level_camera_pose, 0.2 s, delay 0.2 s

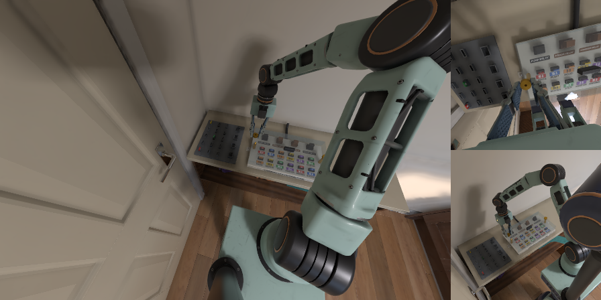R 150 577 466, -3 99 -14, 98 0 -22, 26. Base. Camera 702, 0 84 54, 100 0 0
R538644366497599486598500478026 B500500500

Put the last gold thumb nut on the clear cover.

R538647363500599485600500502021
